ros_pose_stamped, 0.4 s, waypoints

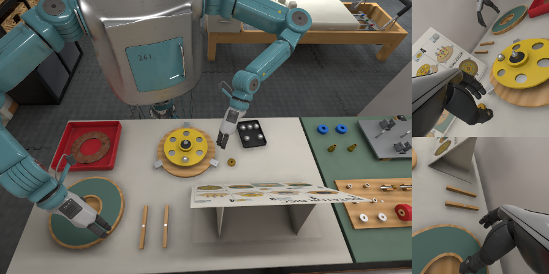R 536 -335 88, -9 -5 -99, 87 49 -10, 89, tips 15 -5 124, 21 99 126, 4 99 125. L 430 140 85, 1 -2 -100, -71 70 -2, 33, tips 15 -23 124, 24 -71 125, 7 -71 126. Base. Camera 789 -115 736, -50 25 -83, 40 92 3
right_pose: {position: {x: 0.5358, y: -0.3348, z: 0.0881}, orientation: {x: -0.505, y: -0.861, z: 0.044, w: 0.027}}
right_gripper: {position: 0.0890}
right_thumb: {thumb_x: 0.0151, thumb_y: -0.0052, thumb_z: 0.1244}
right_index: {index_x: 0.0211, index_y: 0.0991, index_z: 0.1257}
right_middle: {middle_x: 0.0041, middle_y: 0.0987, middle_z: 0.1251}
left_pose: {position: {x: 0.4301, y: 0.1402, z: 0.0850}, orientation: {x: -0.386, y: 0.922, z: -0.008, w: 0.000}}
left_gripper: {position: 0.0328}
left_thumb: {thumb_x: 0.0151, thumb_y: -0.0229, thumb_z: 0.1244}
left_index: {index_x: 0.0236, index_y: -0.0706, index_z: 0.1251}
left_middle: {middle_x: 0.0067, middle_y: -0.0709, middle_z: 0.1258}
base: {forward: 0.0000, left: 0.0000, turn_left: 0.000}

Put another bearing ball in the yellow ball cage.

right_pose: {position: {x: 0.5358, y: -0.3348, z: 0.0883}, orientation: {x: -0.505, y: -0.861, z: 0.044, w: 0.027}}
right_thumb: {thumb_x: 0.0152, thumb_y: -0.0051, thumb_z: 0.1245}
right_middle: {middle_x: 0.0041, middle_y: 0.0991, middle_z: 0.1259}
left_pose: {position: {x: 0.4265, y: 0.2538, z: 0.0727}, orientation: {x: -0.606, y: 0.796, z: -0.006, w: 0.001}}
left_thumb: {thumb_x: 0.0152, thumb_y: -0.0228, thumb_z: 0.1245}
left_index: {index_x: 0.0236, index_y: -0.0703, index_z: 0.1251}
left_middle: {middle_x: 0.0068, middle_y: -0.0714, middle_z: 0.1257}
base: {forward: 0.0000, left: 0.0001, turn_left: 0.000}
